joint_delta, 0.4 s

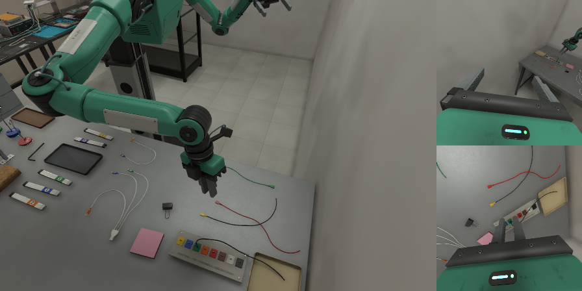R joints -26 73 23 94 -114 77 -64, 450 -703 171, 18 -15 -97, 87 -43 23, 18. L joints 32 28 -18 125 -117 66 -12, 575 88 400, 53 -79 -32, -84 -53 -8, 110. Torso joints 736. Camera 543 -1073 732, -13 69 -71, 98 19 1

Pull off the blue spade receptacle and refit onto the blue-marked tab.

R667542222418441464434500
